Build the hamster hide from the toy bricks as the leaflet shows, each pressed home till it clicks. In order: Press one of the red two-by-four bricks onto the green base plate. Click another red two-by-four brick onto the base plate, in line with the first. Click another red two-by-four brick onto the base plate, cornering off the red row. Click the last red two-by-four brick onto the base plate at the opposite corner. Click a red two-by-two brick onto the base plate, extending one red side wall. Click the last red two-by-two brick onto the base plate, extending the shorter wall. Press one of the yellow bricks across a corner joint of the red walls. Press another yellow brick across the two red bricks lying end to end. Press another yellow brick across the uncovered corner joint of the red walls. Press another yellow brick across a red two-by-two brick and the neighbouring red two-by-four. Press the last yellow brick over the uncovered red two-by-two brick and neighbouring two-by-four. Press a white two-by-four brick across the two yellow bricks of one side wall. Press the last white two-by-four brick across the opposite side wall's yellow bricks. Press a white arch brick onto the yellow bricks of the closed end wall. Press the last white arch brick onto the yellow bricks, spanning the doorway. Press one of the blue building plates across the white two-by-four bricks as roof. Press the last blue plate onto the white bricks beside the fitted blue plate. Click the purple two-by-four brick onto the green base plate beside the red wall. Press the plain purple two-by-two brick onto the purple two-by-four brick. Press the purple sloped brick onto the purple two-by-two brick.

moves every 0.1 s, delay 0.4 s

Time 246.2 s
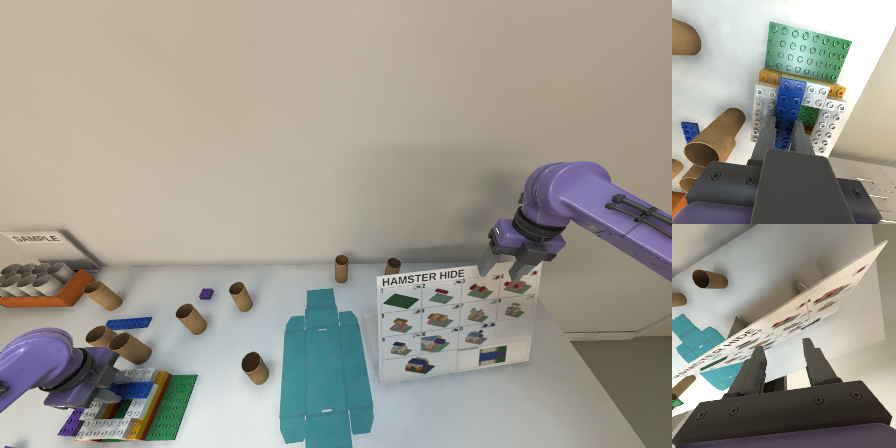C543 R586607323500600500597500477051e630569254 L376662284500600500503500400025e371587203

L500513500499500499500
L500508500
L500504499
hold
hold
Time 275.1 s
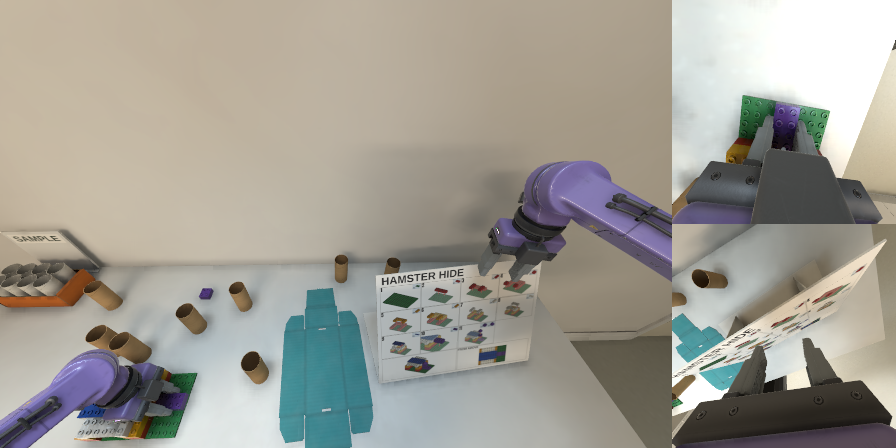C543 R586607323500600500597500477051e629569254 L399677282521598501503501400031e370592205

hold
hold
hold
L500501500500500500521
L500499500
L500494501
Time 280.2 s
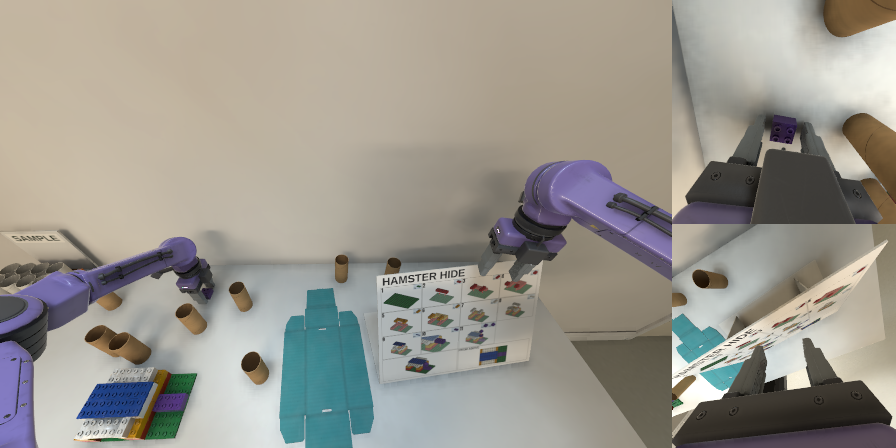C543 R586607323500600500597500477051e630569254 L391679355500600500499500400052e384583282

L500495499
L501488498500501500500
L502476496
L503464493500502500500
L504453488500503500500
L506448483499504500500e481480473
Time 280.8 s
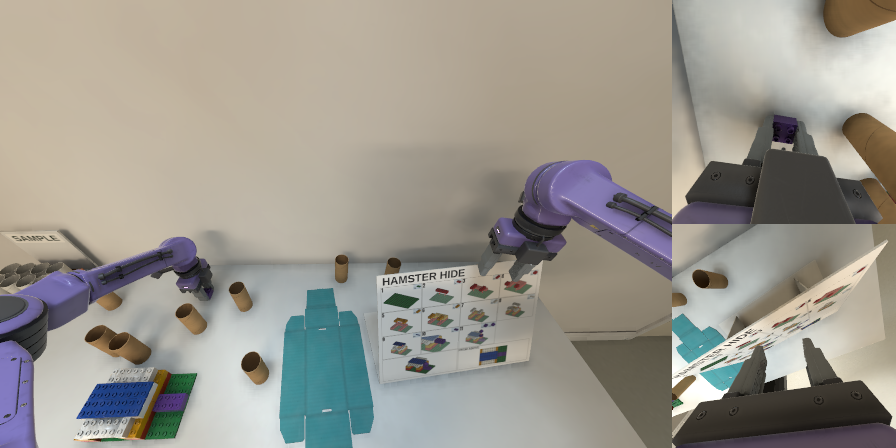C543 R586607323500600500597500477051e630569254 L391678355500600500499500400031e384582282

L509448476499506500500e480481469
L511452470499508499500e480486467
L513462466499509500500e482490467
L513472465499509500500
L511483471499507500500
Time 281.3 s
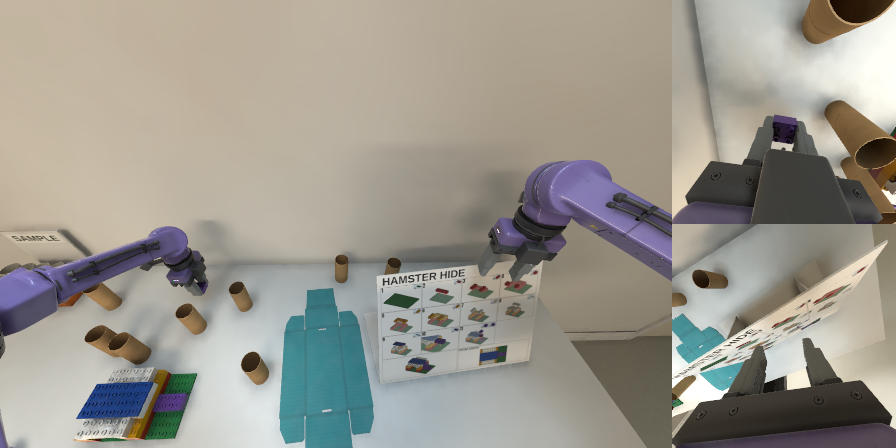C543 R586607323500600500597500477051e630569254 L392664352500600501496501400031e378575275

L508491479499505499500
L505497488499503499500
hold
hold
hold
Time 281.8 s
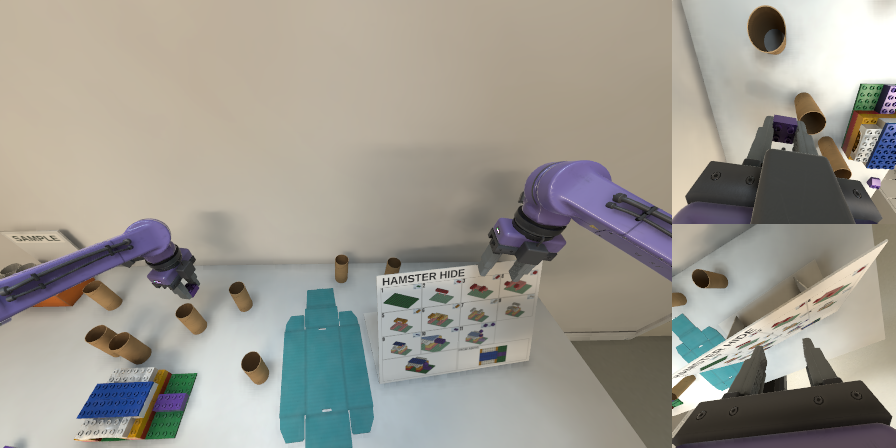C543 R586607323500600500597500477051e630569254 L397648339499600501484501401031e371571262

B499500500
B490500500
B476500500
B464500499
B462500499
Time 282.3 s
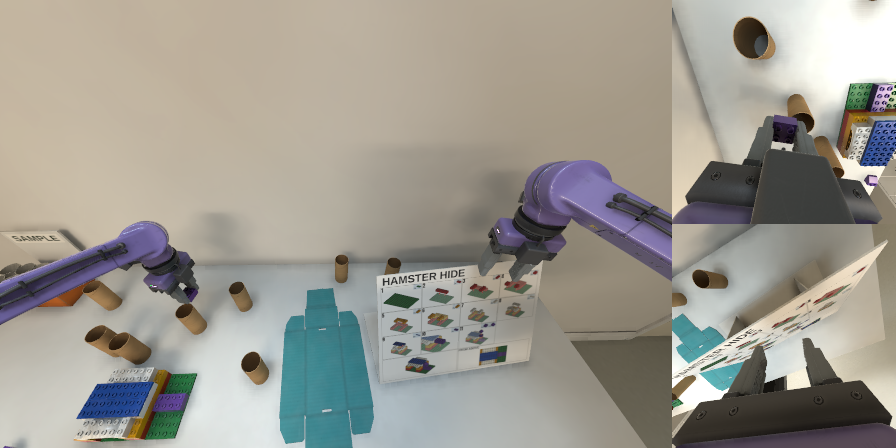C543 R586607323500600500597500477051e630569254 L399647336500600500482500402031e370571259

B471500499
hold
hold
hold
hold
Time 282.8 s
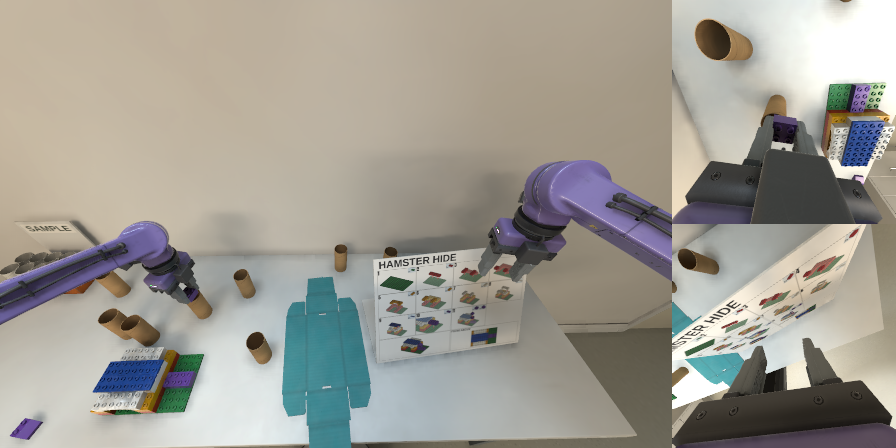C543 R586606324500600500597500477051e630569257 L399647336500600500482500402031e370571263

hold
hold
hold
hold
hold
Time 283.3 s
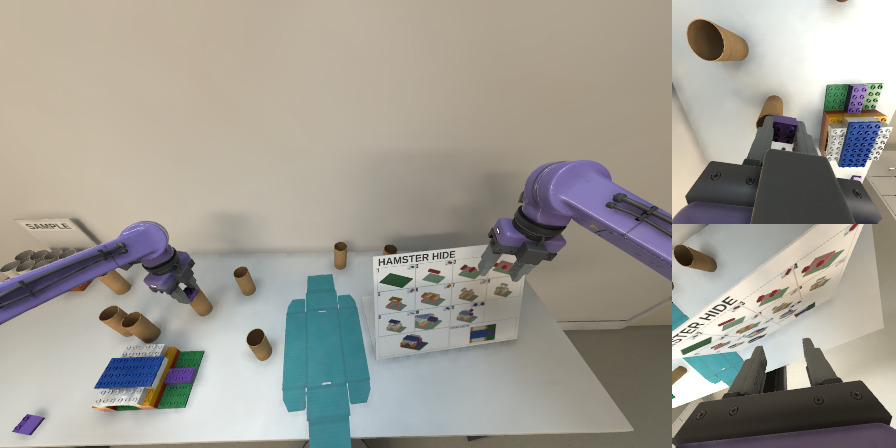C543 R586607323500600499597500477051e630568252 L399647335500600499482499402031e370571258

hold
hold
L500499493500499500500
L500500488500498500500
L499500475500496500500
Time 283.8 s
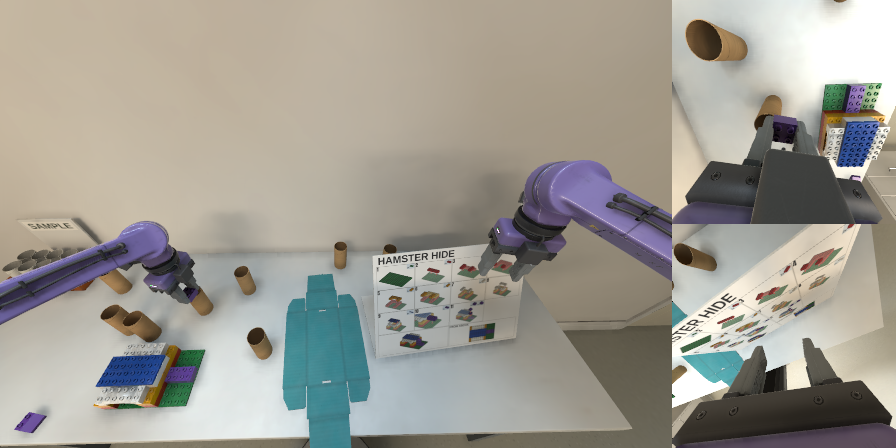C543 R586607323500600500597500477051e630569253 L399647335500600500482500402031e370571259

L498501462500494500500
L497502448500492500500
L497505440500491500500
L497510438500491500500
L498515440499491500500
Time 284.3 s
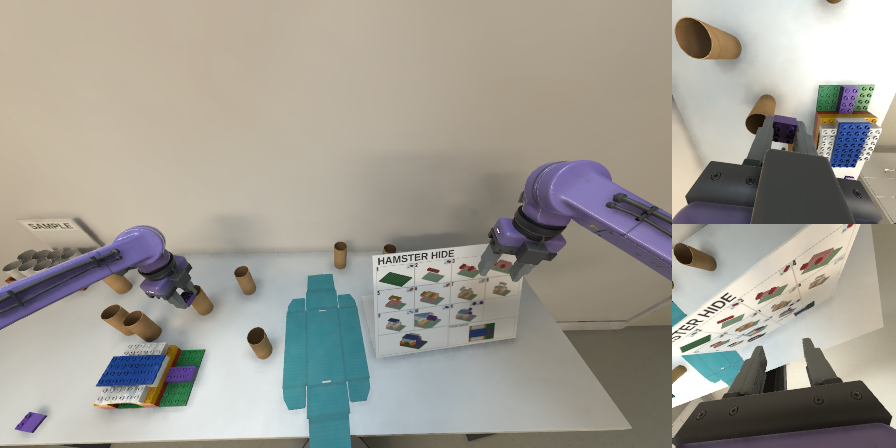C543 R586607323500600500597500477051e630569253 L398647330500600500485500401031e368572256

L498520447499492500500
L498522456499493500500
L498520468499495500500
L499515480
L500509490
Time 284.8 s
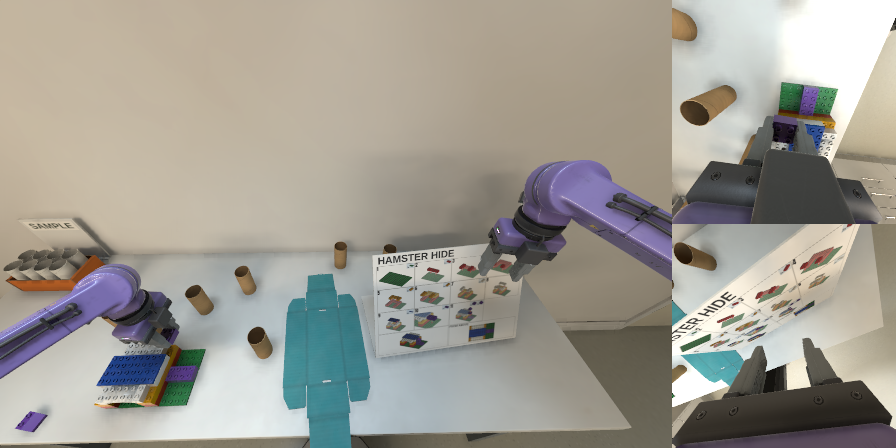C543 R586607323500600500597500477051e630569254 L397651306500600501497501400031e364583232

hold
hold
hold
hold
hold
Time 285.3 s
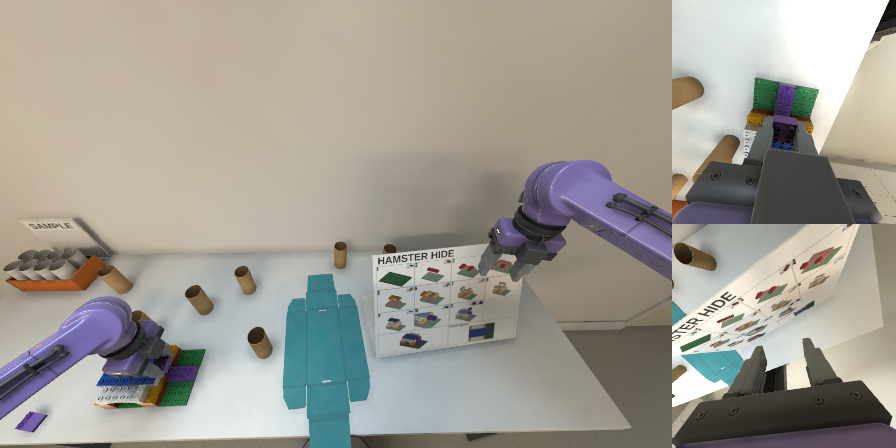C543 R586607323500600500597500477051e630569254 L396657295500600500503500400031e367589218

hold
L500500500
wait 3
L499514501
L499528501500499500500
L498535501
L499530501
L498521500
L499514500
L499508499
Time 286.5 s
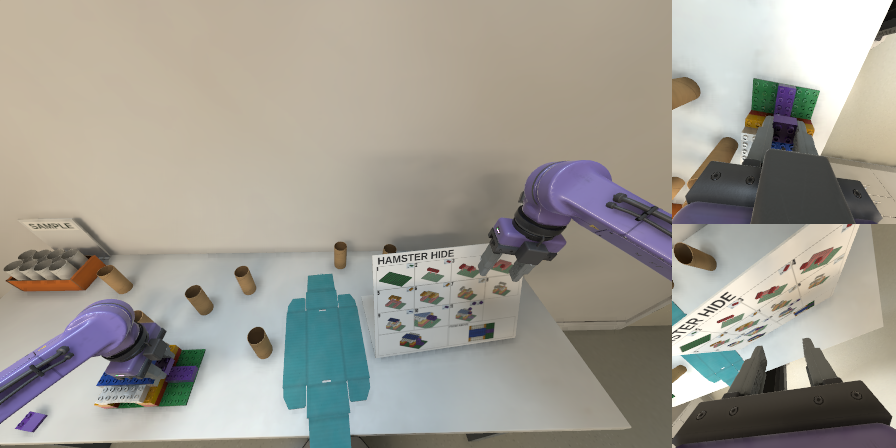C543 R586607323500600500597500477051e630569254 L396661296500600500503500400031e366589219

L500505500
L500503500
L500504500
L500505500
L500508500
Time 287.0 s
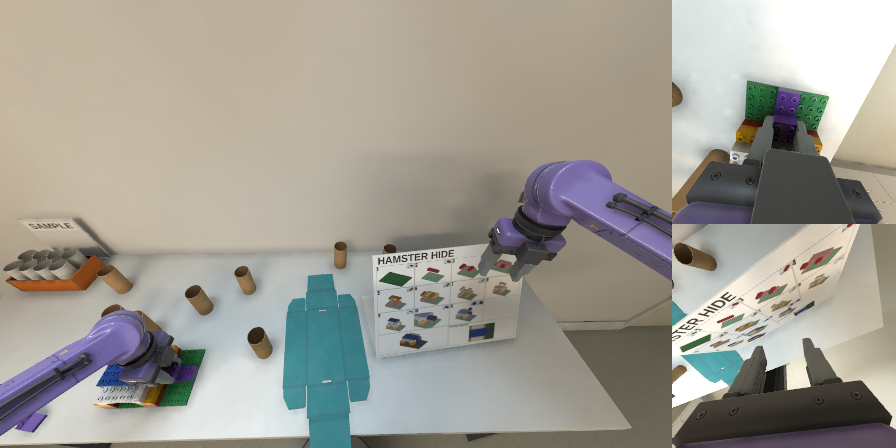C543 R586607323500600500597500477051e630569254 L396671296500600500504500400031e366588222

L500510500500500500500
L500512500
hold
hold
L499507499
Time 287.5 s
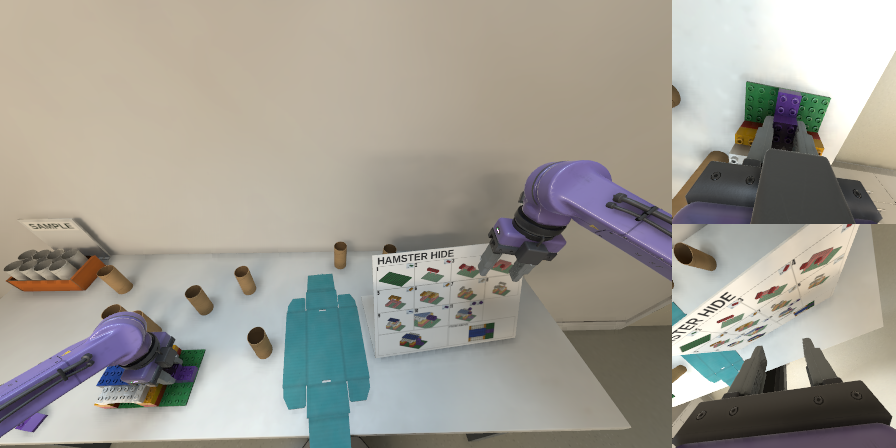C543 R586607323500600500597500477051e629569254 L395672296500600501503501400031e365588223

L499503499
L499502499
hold
hold
hold
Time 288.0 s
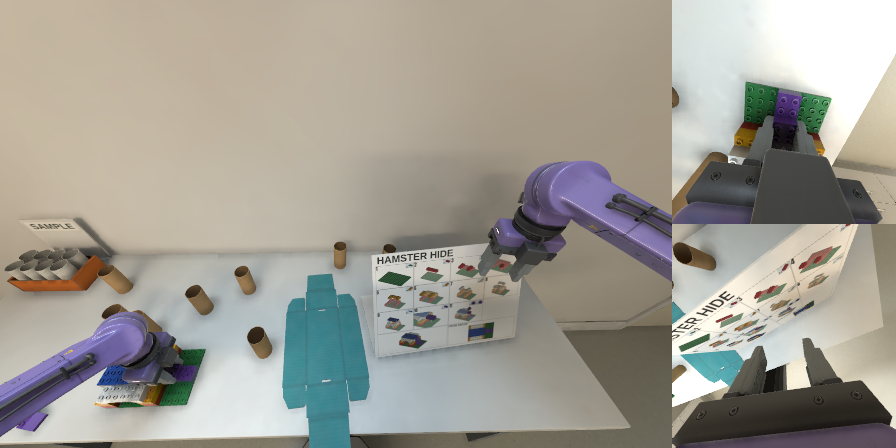C543 R586607323500600500597500477051e629569255 L395673296500600501503501400031e365587224

L500502500
L500502500500500500521
L500501500
L500498500
L499492500
L500484499
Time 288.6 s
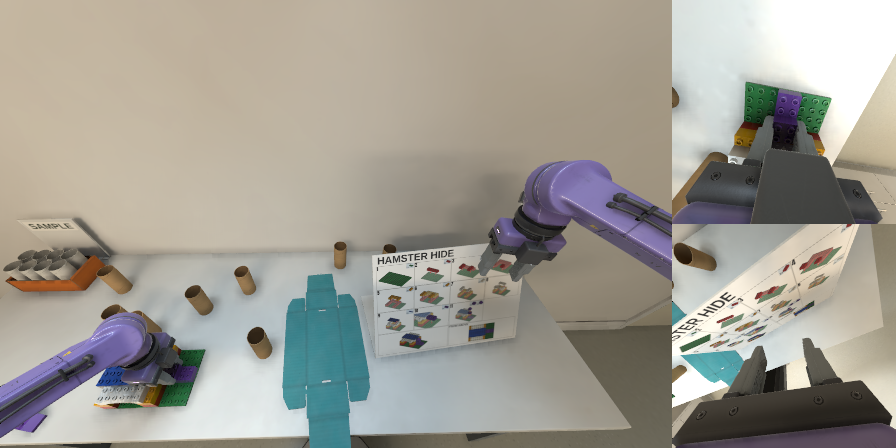C543 R586607323500600500597500477051e629569254 L395672296500600501503501400031e365588223

L499471499
L498459497
L492450493500501500500
L486448487499502500500
L474456480499504500500
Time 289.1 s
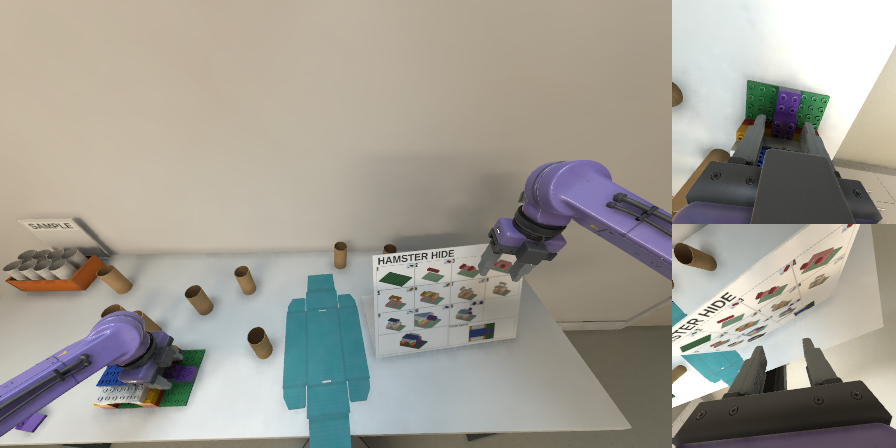C543 R586607323500600500597500477051e630569254 L396670295500600501503501400052e366588222

L463467474499505500500
L450481471499506500500
L441490472500506500500
L435497476500506500500
L432501481500505500500e511512486
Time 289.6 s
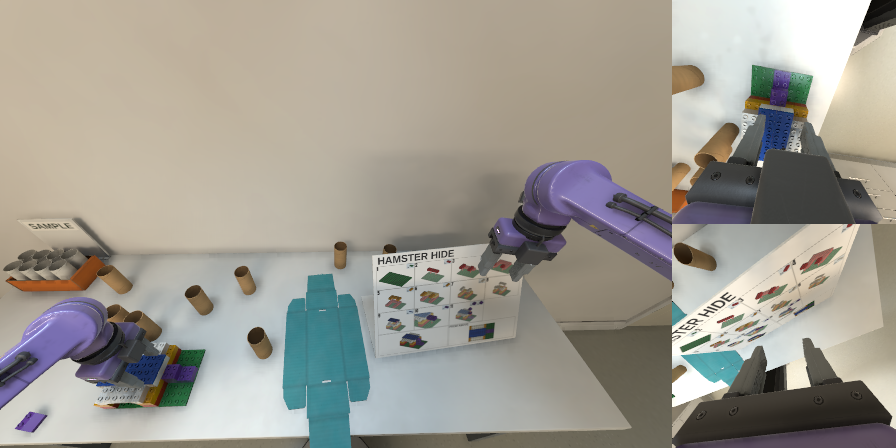C543 R586607323500600500597500477051e630569254 L390650291500600501501501400052e368591211

L431506485499505501500e506512495
L431510487499504501500e502512503
L431517487499504501500
L433522487500503501500
L437530487500503500500
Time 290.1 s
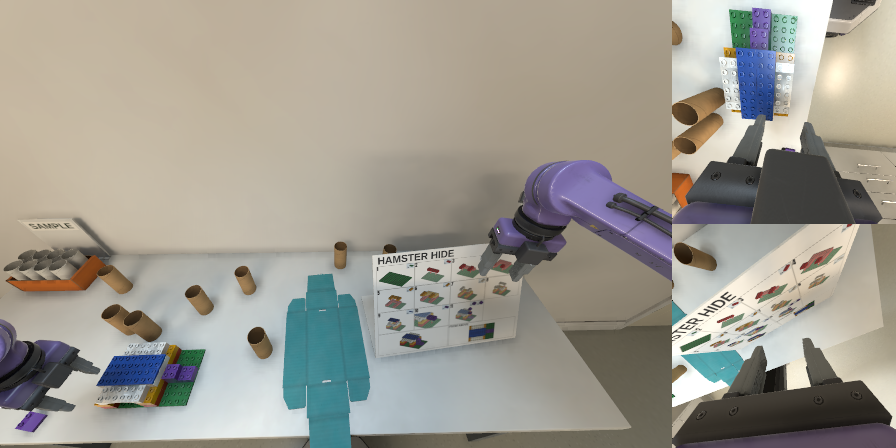C543 R586607323500600500597500477051e630569254 L364646281501600501492501400052e375596198

L443536486500503501500e498513514
L452539488e498514515
L462539490500502501500
L474533493
L484524495
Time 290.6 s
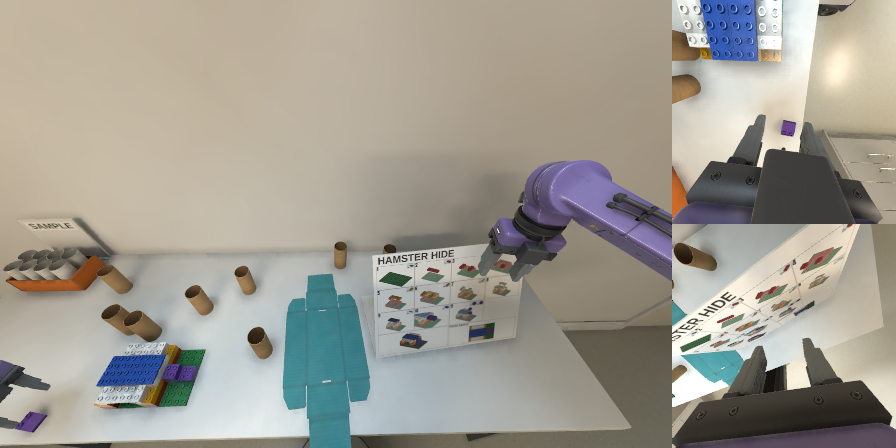C543 R586607323500600500597500477051e630569254 L337655276501600500487500401052e375601201

L492513498
hold
hold
L500500499500500501500
hold
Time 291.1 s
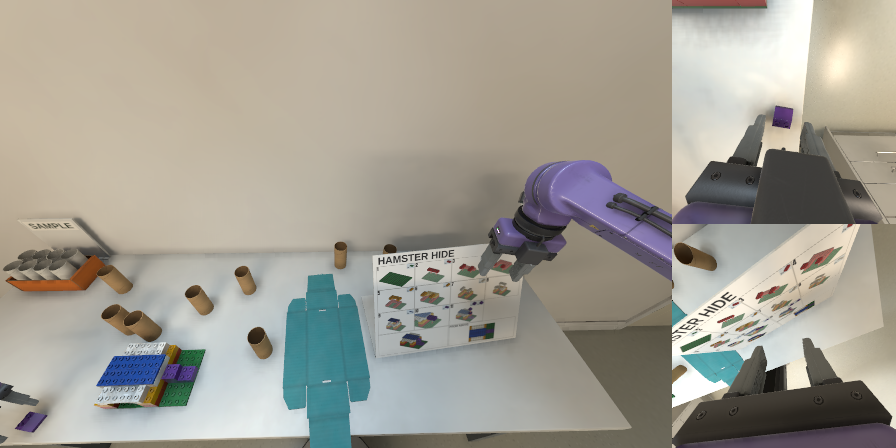C543 R586607323500600500597500477051e630569254 L324669272501600500485500401052e374605206

hold
hold
L500505501
L500511501
L500518502500499500500
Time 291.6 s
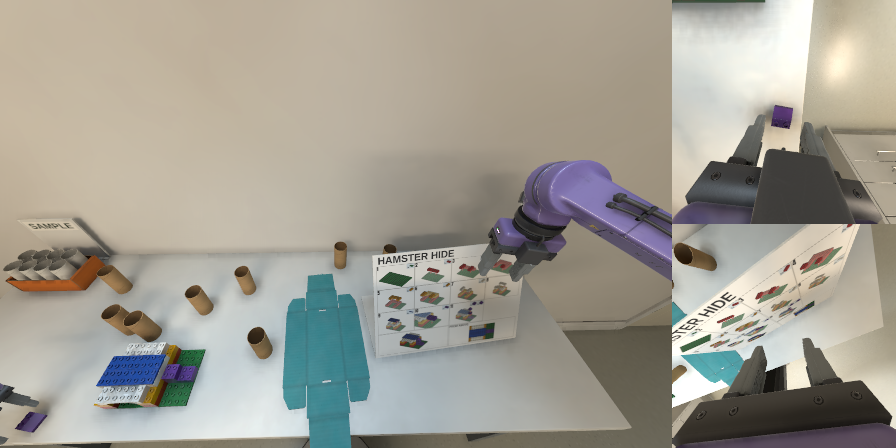C543 R586607323500600500597500477051e630569254 L323669272500600500485500401052e374605206

L501522501e502508504
L501521501
L500516500
L500509500
hold
hold
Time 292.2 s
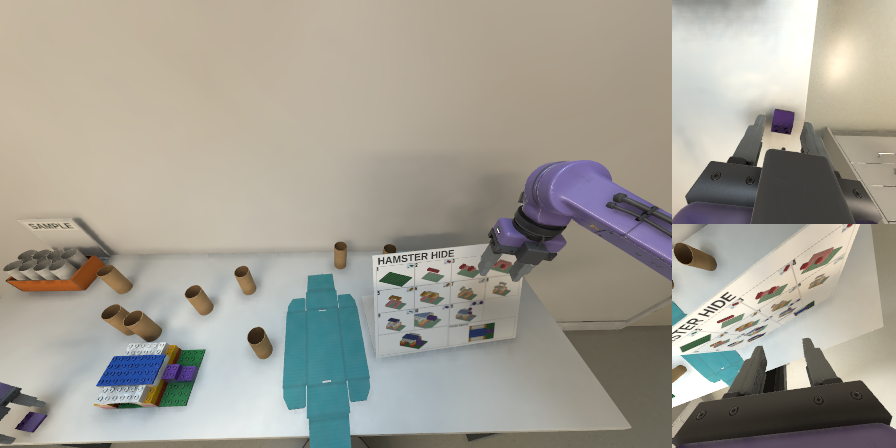C543 R586607323500600500597500477051e630569254 L323674272500600500485500401052e374606207

hold
L500500500500500500469
hold
hold
hold
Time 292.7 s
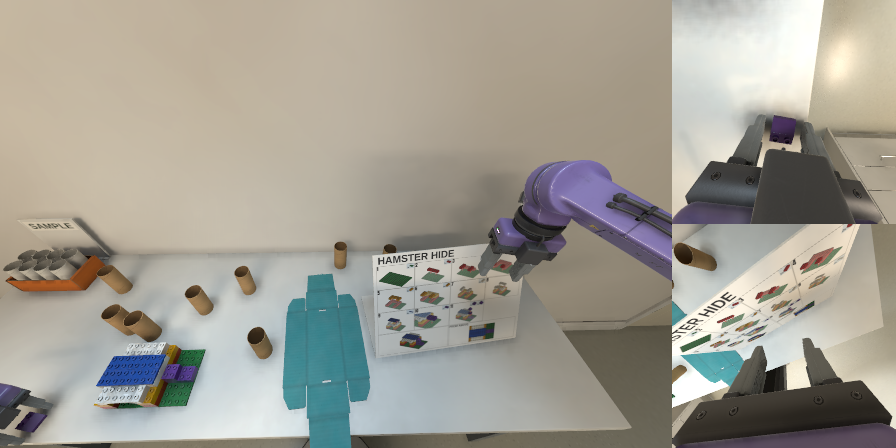C543 R586607323500600500597500477051e630569254 L323679272500600500486500401052e375607208

L500499500
L502495501
L506490502
L514481505500499500500
L523473507500498500500e503495488
L533467510e503494487
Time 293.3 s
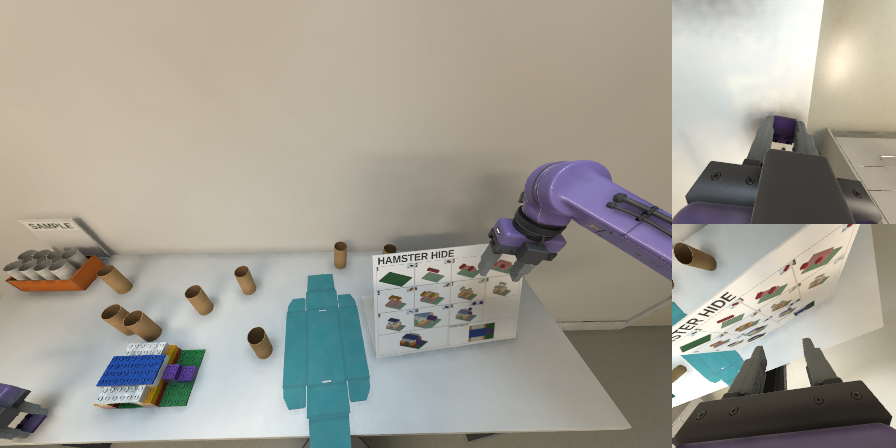C543 R586607323500600500597500477051e630569254 L323679272500600500486500401031e375607208

L542466513500497499500e503493487
L549467516500497499500e502491488
L553470517500496499500e500490491
L556474517500496499500e499489494
L558479518499496499500e497490497
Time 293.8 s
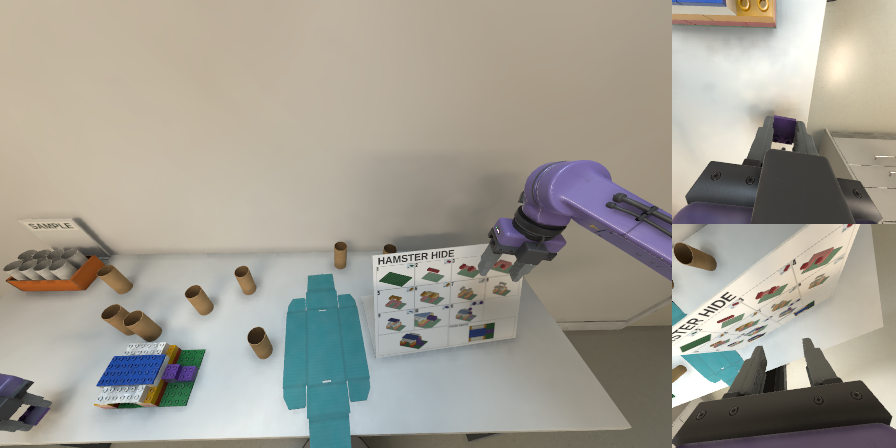C543 R586607323500600500597500477051e630569254 L332669275499600500488500401031e376606204

L560483519500496499500
L561488519500496499500
L561491519500496499500
L561494519500496499500
L561497520500496499500e487488522
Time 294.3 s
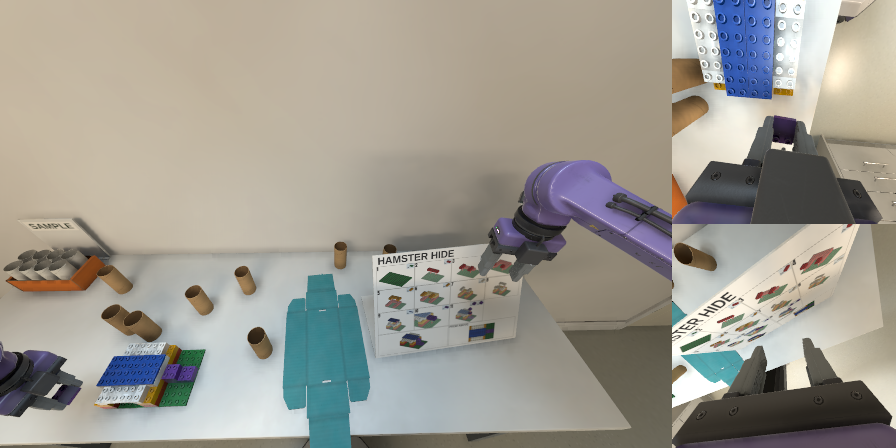C543 R586607323500600500597500477051e630569254 L354657282499600501493500400031e376602201

L559501519500496499500e487489527
L553505517500496499500e487488528
L545508514500497500500e488487528
L533509510500498500500e491490523
L522508507
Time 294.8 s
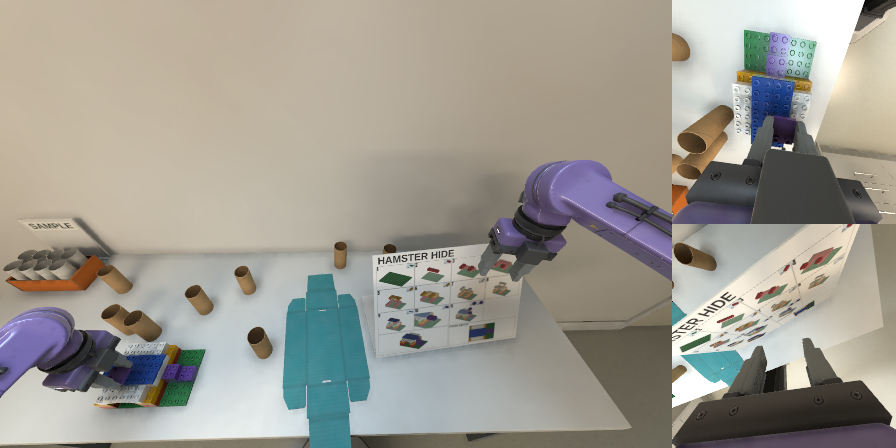C543 R586607323500600500597500477051e630569254 L380654290500600500499500400031e372596205

L511505504500499499500
hold
hold
hold
hold
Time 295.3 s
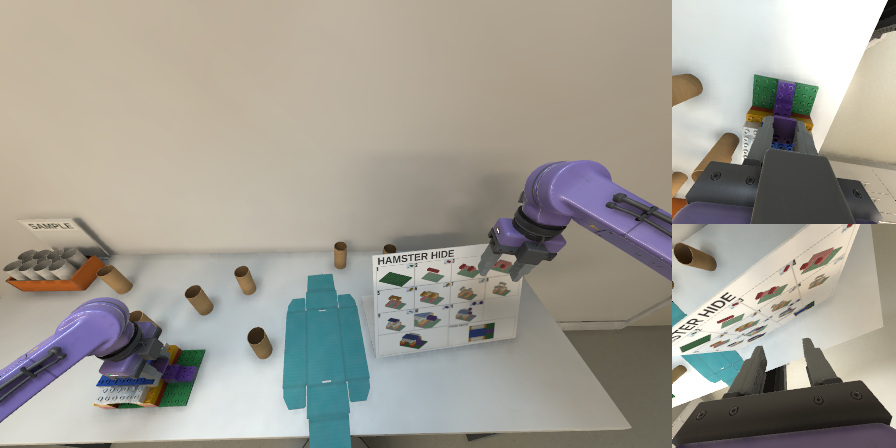C543 R586607323500600500597500477051e630569254 L396657295499600500503500400031e367591216

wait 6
L500512500
L500523501
L499526501500501500500
L498519501
L498510500
L499505499
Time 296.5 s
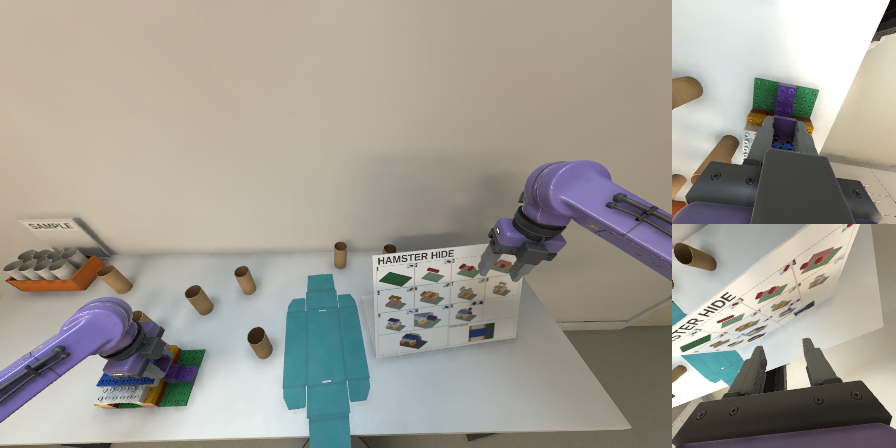C543 R586607323500600500597500477051e630569254 L396658295500600500503500400031e367591218

L500503499
L500504500
L500506500
L500508500
L500510500
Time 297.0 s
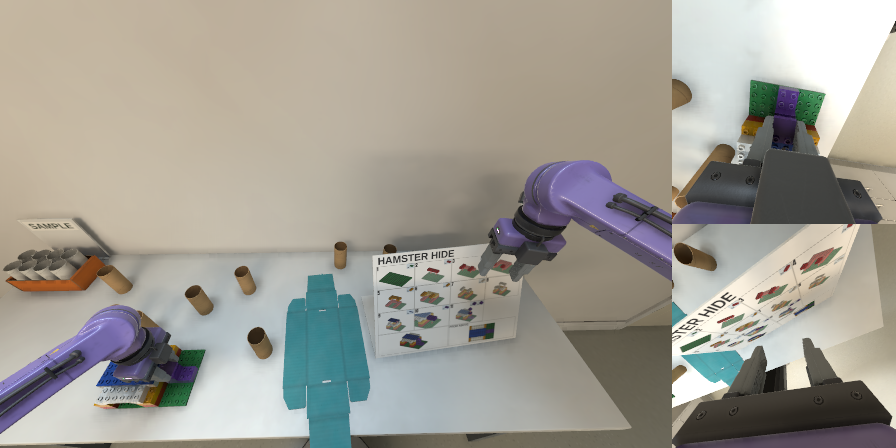C543 R586607323500600500597500477051e630569254 L396666296500600500502500400031e366590220

L500512500500500500500
hold
hold
L500506499
L500502499
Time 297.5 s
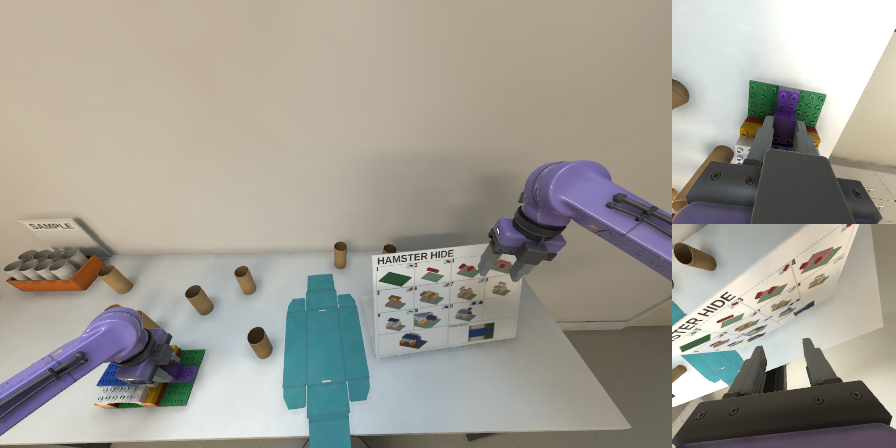C543 R586607323500600500597500477051e629569254 L396668296500600501502501400031e366590221

hold
L500501500
hold
hold
hold
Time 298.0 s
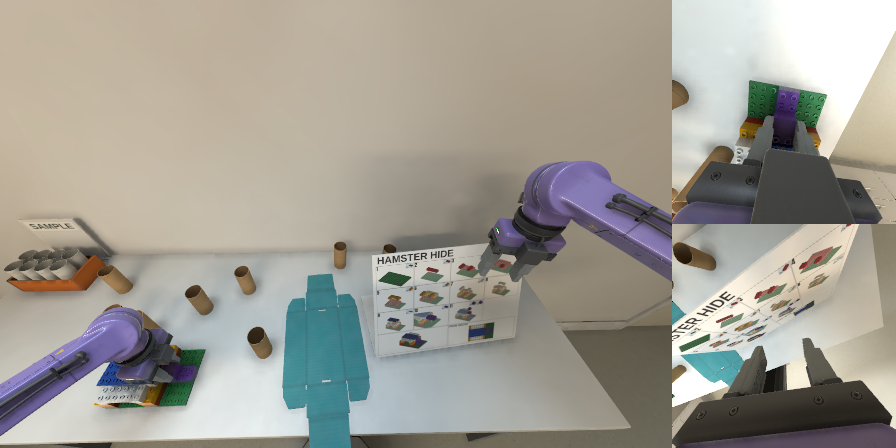C543 R586607323500600500597500477051e629569254 L396668296499600500502501400031e366590221

L500500500500500500521
L500498500
L500494500
L500488500
L500478500
